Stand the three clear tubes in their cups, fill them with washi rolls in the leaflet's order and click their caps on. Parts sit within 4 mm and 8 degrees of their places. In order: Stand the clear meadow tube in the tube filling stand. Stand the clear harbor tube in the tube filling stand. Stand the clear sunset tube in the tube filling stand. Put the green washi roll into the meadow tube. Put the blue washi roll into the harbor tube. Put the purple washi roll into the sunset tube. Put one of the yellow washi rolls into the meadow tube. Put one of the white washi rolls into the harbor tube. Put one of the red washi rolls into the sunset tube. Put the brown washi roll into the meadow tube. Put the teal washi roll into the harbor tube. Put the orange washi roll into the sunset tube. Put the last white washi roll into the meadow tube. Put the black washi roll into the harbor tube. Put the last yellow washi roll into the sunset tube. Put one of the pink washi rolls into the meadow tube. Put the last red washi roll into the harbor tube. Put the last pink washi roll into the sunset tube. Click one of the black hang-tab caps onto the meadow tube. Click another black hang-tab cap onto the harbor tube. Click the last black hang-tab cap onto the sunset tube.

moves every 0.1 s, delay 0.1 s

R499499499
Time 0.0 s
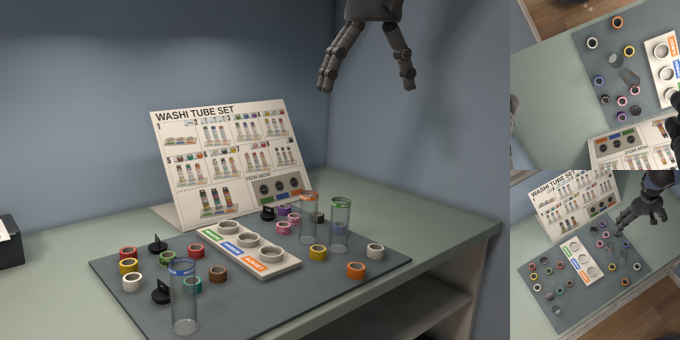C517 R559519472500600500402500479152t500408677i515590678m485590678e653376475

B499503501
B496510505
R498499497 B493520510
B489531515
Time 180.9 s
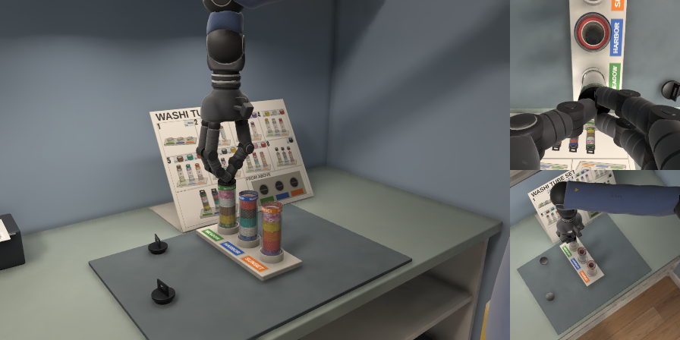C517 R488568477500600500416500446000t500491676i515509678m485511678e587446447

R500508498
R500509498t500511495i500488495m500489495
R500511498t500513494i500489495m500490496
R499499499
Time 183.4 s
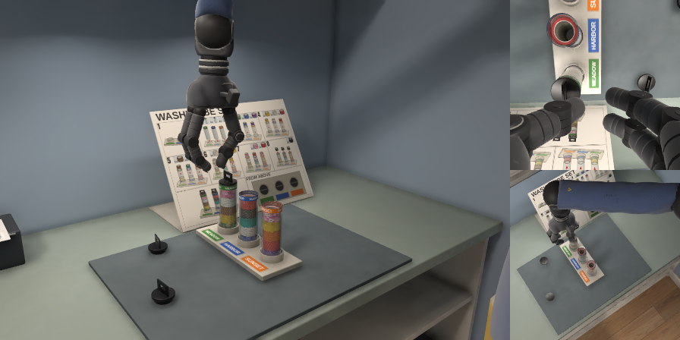C517 R477563470496600497415495447020t500478677i515520678m485520678e580441445

R469532485498502504500
R472535485499501504500
R472536484499501504500
R473534484499502504500e479529492
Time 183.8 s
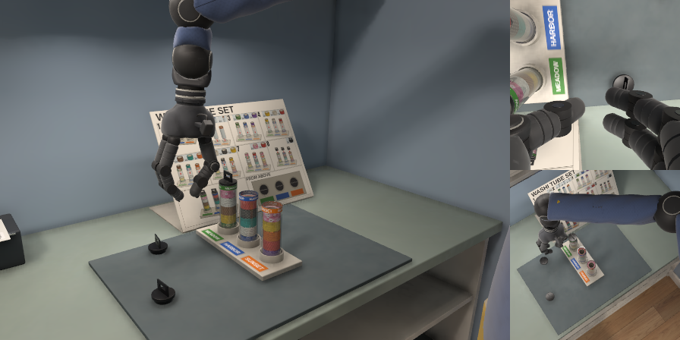C517 R464578464491599494414489449020t500478677i515520678m485520678e571454442

R473532485499502504500
R477523488499501504500
R482515490499501504500
R490505494
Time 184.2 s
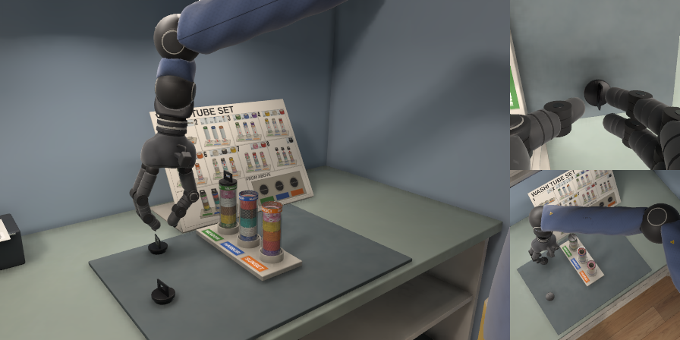C517 R454589459486599492414484452020t500478677i515520678m485520678e565463439

hold
hold
hold
R499508499499502500500t500503500i500498501m500499501
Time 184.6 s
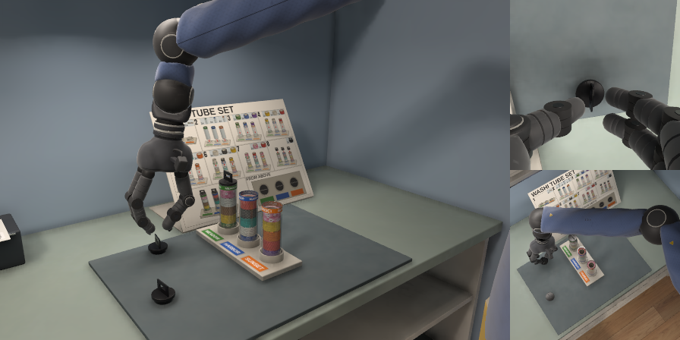C517 R454590458485599492414483452020t500478677i515520678m485520678e565463439

R499517499499504500500t500506500i500496501m500496501
R500518498i500495500
R500512499t500506500i500494500m500494500
Rt500505500i500494500m500494500
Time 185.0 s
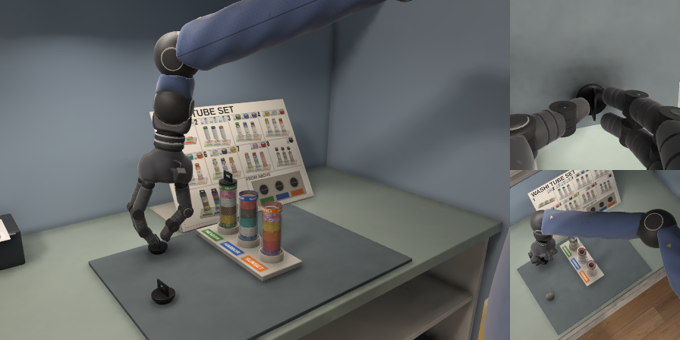C517 R454597458485598491412482455009t500484677i515515678m485516679e564469438

R500500498t500505500i500494500m500494500
Rt500505500i500494500m500494500
Rt500502499i500498499m500498499
Rt500506497i500495497m500495497
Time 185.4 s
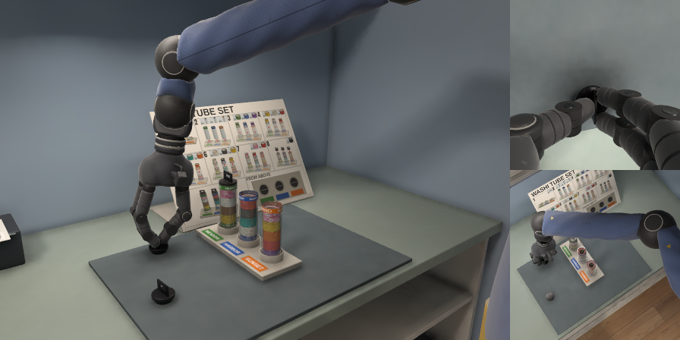C517 R454597458485598491412482455000t500488677i515510679m485511679e564469438

Rt500511494i500491495m500491495
Rt500514493i500489495m500489495
hold
hold
R505491499501500499500
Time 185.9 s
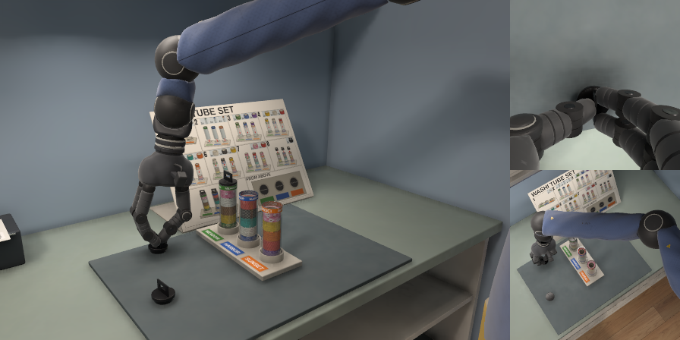C517 R454597458485598491412482455000t500490676i515509677m485510677e564469438

R512482499501499499500
R520471500501498498500e514479508
R526464499501497497500e517473509
R528457500502497497500e520469510
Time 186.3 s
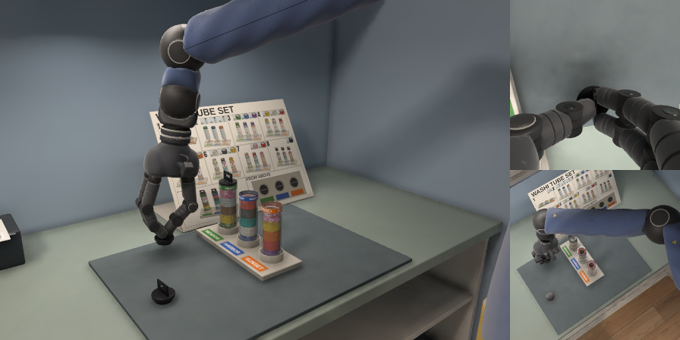C517 R459591458486599492413484454000t500490676i515509677m485510677e569463441

R530458500502496496500e520470508
R532459499502496496500
R533461499501496496500
R537466500501497496500
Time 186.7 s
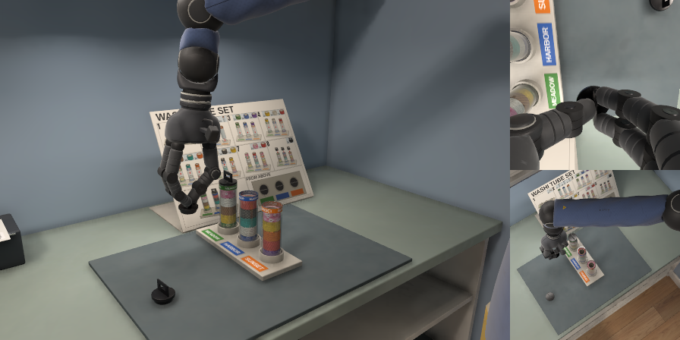C517 R473571459491600496415490448000t500490676i515509677m485510677e584446447

R542473500501497495500e525475504
R544484499501496495500
R543494499501496496500
R535504499501497496500
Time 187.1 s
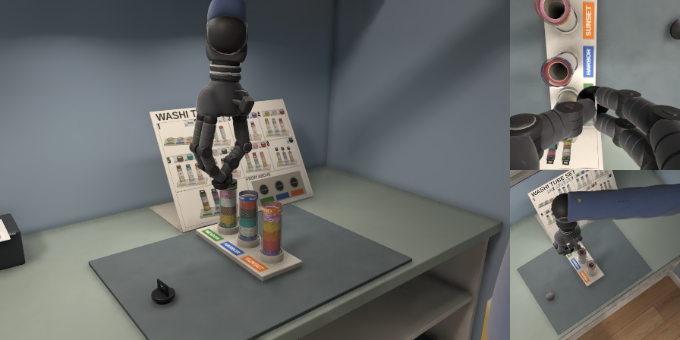C517 R491562460496600498418496443000t500490676i515509677m485510677e597438449

R523506500501497496500
R510504499
R503501498
hold
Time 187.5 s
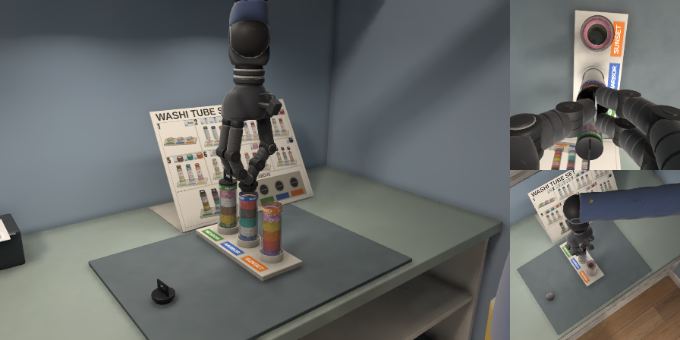C517 R500564461500600500420500441000t500490676i515509677m485510677e600438450

hold
hold
R499500499500502500500
R498502498501504500500
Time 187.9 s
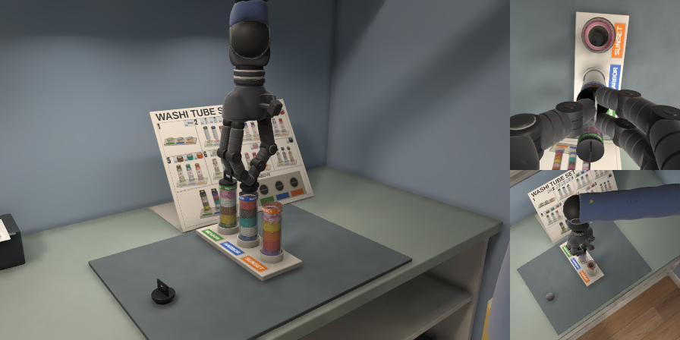C517 R500564461500600499419500442000t500490676i515509677m485510677e600438450

R498504497
R499504498
R500504499
R500504499
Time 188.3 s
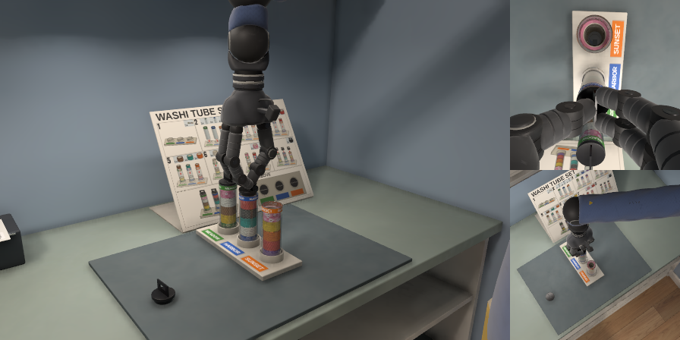C517 R500567461500600500418500443000t500490676i515509677m485510677e600440450

R500504499
R499504498
R499505498
R500507498
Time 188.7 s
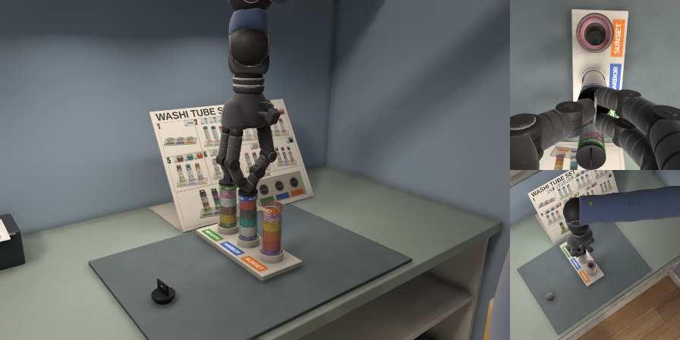C517 R500568461500600500418500443000t500490676i515509677m485509677e600441450

R500509498
R500511498
R500511498
R500499498
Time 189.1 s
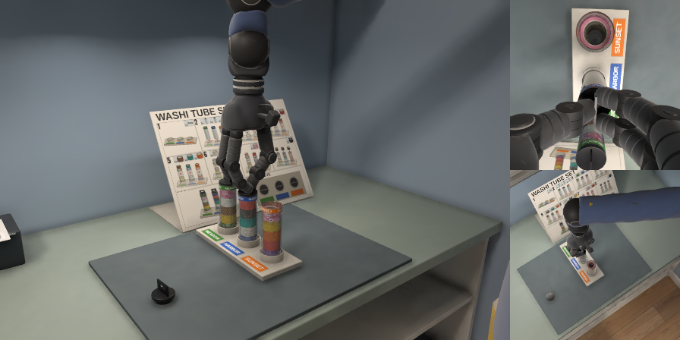C517 R500569461500600501418500443000t500490675i515509677m485509677e599442450

hold
hold
hold
hold
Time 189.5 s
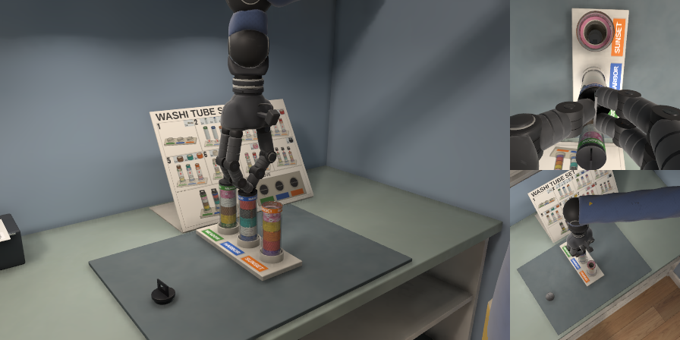C517 R500568461500600500418500443000t500490675i515509677m485509677e599442450

hold
Rt500508497i500493498m500493498
R500499498t500502499i500498499m500498499
Rt500499500i500501500m500501500
Rt500498500i500502500m500502500
Rt500497500i500504500m500504500
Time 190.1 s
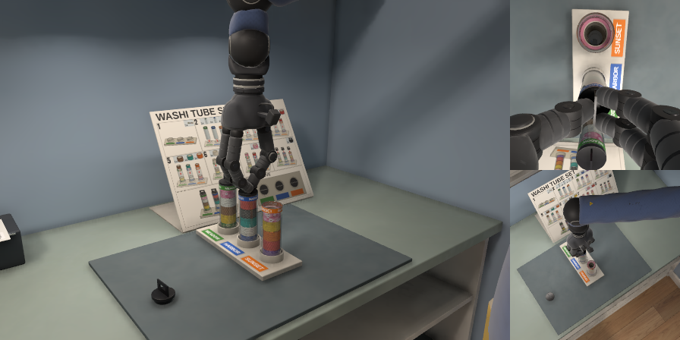C517 R500568461500600500418500443000t500488676i515511678m485511678e600442450

Rt500495500i500506500m500506500
Rt500490500i500508500m500508500
R499499498t500489501
Rt500494501i500504501
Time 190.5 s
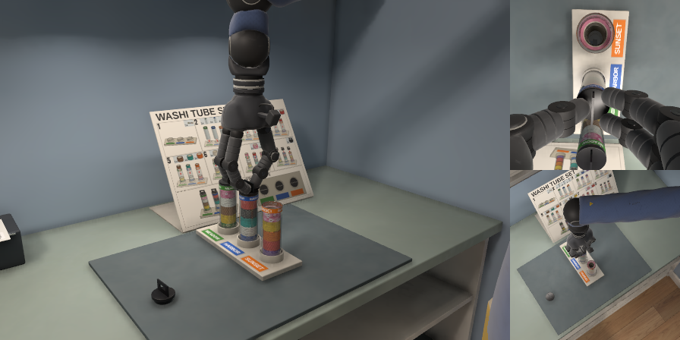C517 R500568461500600500418500443017t500479676i515518678m485518678e600442450

R499499498t500499501
Ri500501500m500501500
Ri500501500
hold
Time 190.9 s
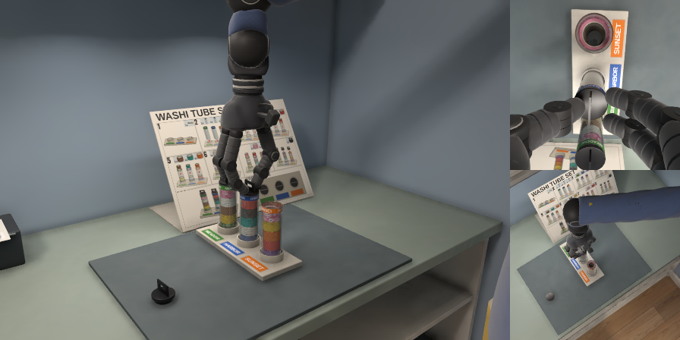C517 R500568461500600500418500443019t500479676i515520678m485520678e599442450

hold
R499490498t500499501
R497480496500499500500
R489473485500498500500
R479474473500497500500
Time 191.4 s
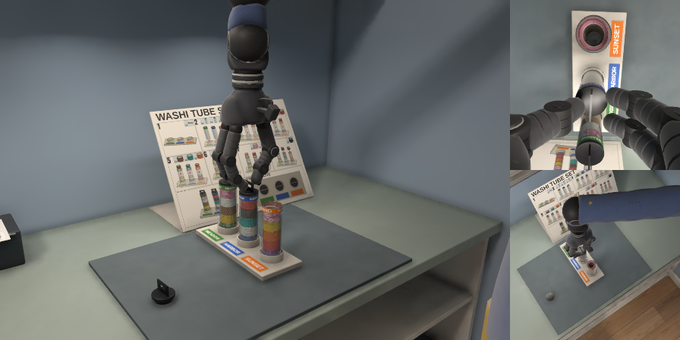C517 R499563460500600500418500443020t500478677i515520678m485520678e599438450

R471487464500497500500t500501499e472493495
R467502459500496499500e467504495
R467513459500496499500e464511494
R469520461500497500500
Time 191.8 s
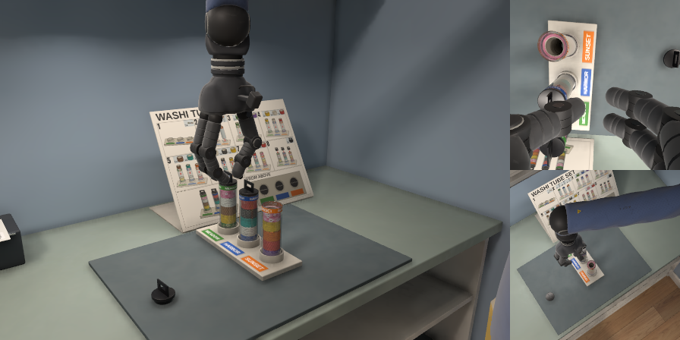C517 R487560444500600501421501438019t500478676i515520678m485520678e586438447

R471526463500497500500
R472528465499496501500
R473532466500496501500
R475534468500496500500e467525490
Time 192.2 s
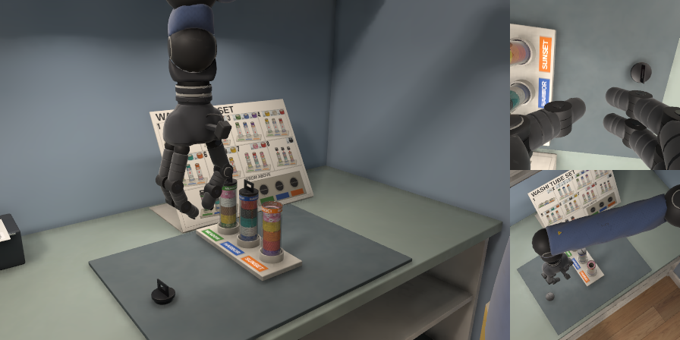C517 R477570430501600500424500435019t500479676i515520678m485520678e576444444

R477537470500497500500
R479535474500497501500
R485529480500497501500
R491519486501497501500
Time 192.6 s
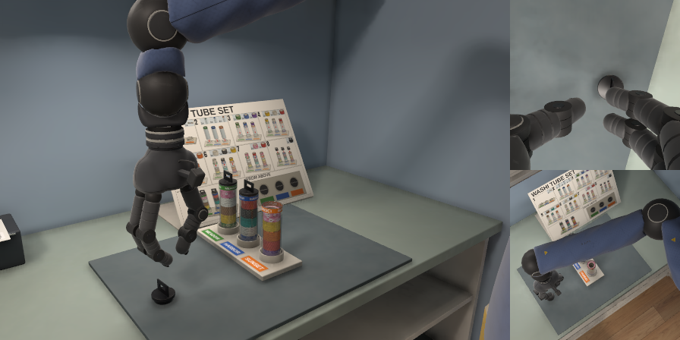C517 R466588416501600499428500431019t500479676i515520678m485520678e561458438

R496509493
hold
hold
hold
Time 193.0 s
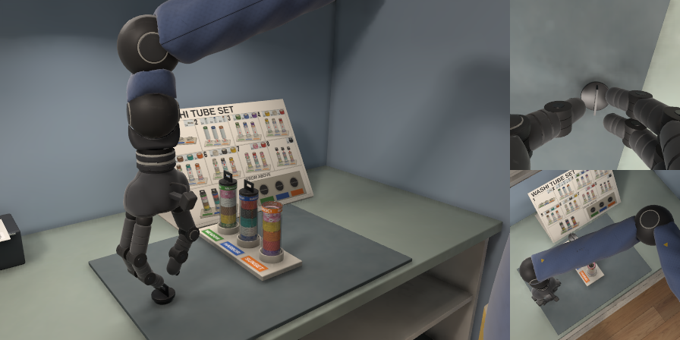C517 R465592414500600500429500429019t500479676i515520678m485520678e559460437

hold
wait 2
R500499500
hold
hold
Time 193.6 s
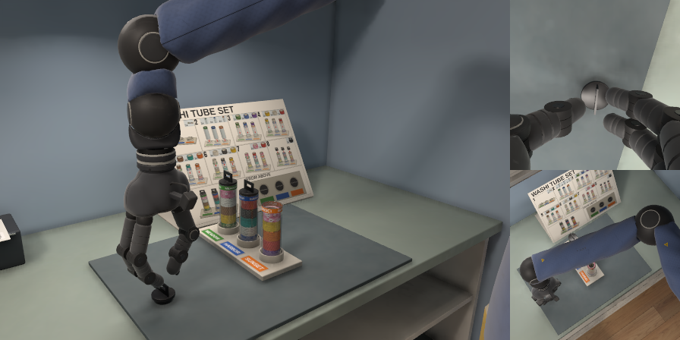C517 R465592414500600500429500429019t500479676i515520678m485520678e560460437

hold
R499506498500503500500t500504500i500495500m500496500e496504498
R499513497500505500500
R500514498500504500500t500504500i500495500m500496500
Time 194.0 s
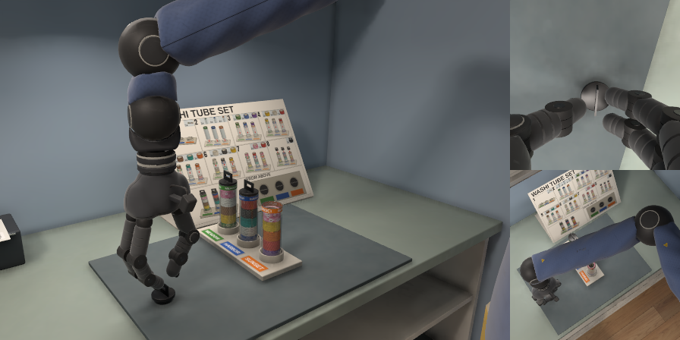C517 R465594414500600500427500431016t500480676i515518678m485518678e559460437

R501510500t500504500i500495500m500496500
R500504500t500504500i500495500m500496500
Rt500504501i500495500m500496501
R500499498t500504500i500494499m500496500
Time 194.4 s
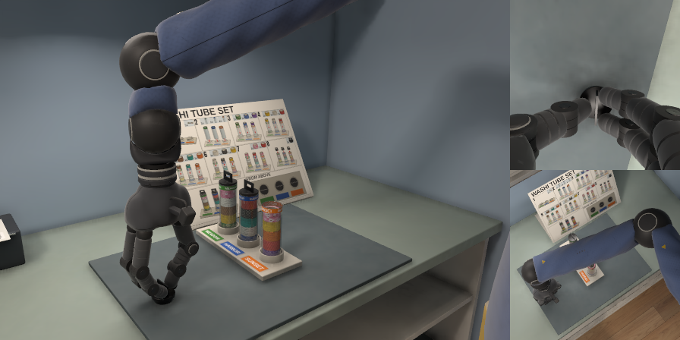C517 R465598414500600500426500433005t500485676i515512678m485514678e559463437

Rt500505500i500495500m500495500
Rt500505500m500494500
Rt500505498i500497499m500497499
Rt500510495i500493496m500493496
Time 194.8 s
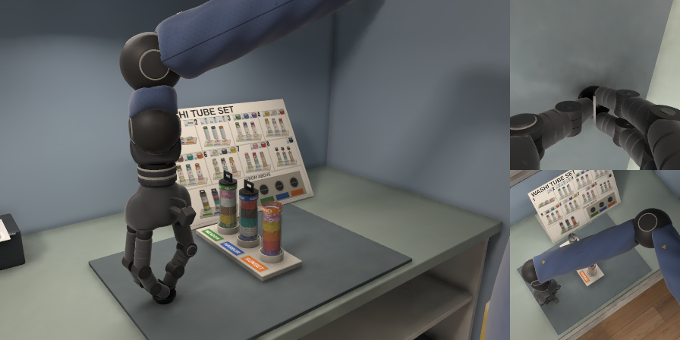C517 R465598414500600500426500433000t500488677i515509679m485511679e559463437

Rt500514492i500489494m500490494
hold
Rt500514494i500488495m500489496
R501498499
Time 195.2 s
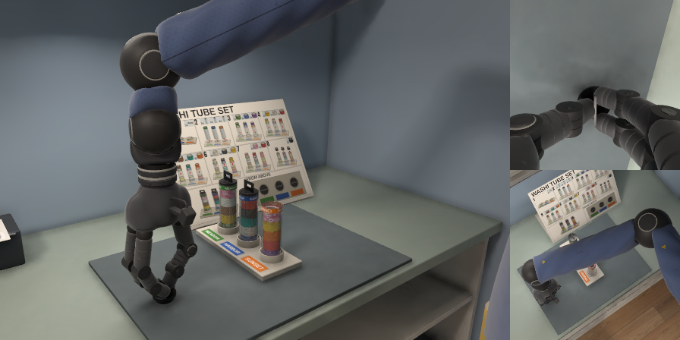C517 R465598414500600500426500433000t500490676i515508678m485510677e559463437

R506494503
R513488507
R520478512500501499500
R526470514500502499500
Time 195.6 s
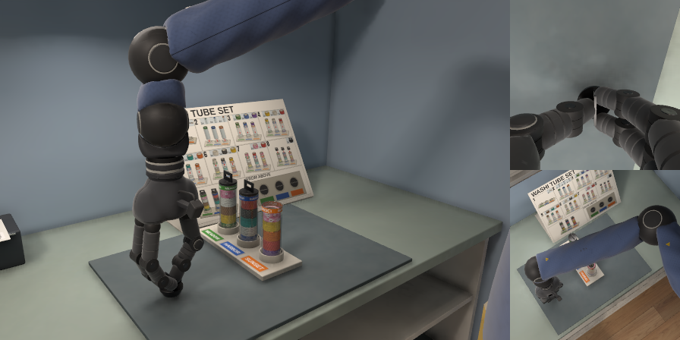C517 R469595416500600500426500433000t500490676i515508678m485510678e562462438

R527465516500502500500e531475512
R527464516500502500500
R526463517
R528465516499502499500
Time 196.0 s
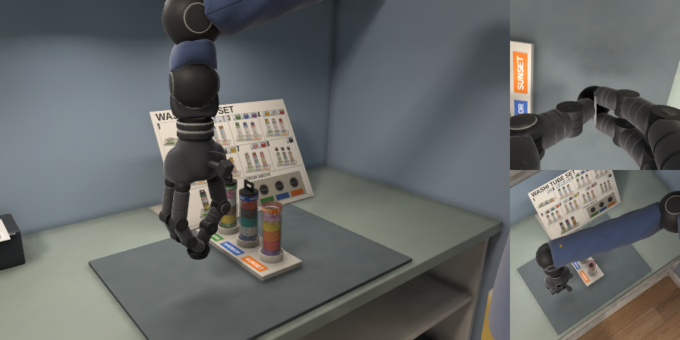C517 R480580424499600501424500435000t500490676i515508678m485510678e575451444

R529466517499502499500
R531469518500502499500e533480506
R534474520500502499500e535481505
R536480521500502499500e538487505
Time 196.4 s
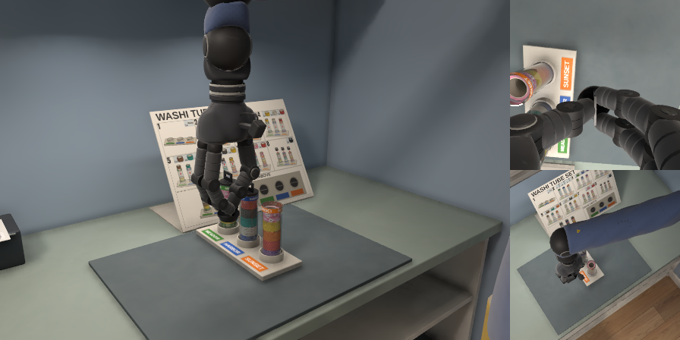C517 R495565434500600500422500438000t500490676i515508678m485510678e594440449

R536489522500502500500e537493504
R535498521500502500500
R528504516499502499500
R519505511
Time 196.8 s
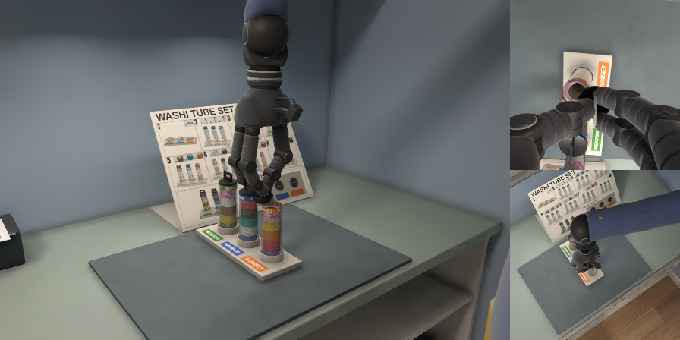C517 R509563443500600500420500440000t500490676i515508678m485510678e607438451

R508503504
hold
R499498498
hold
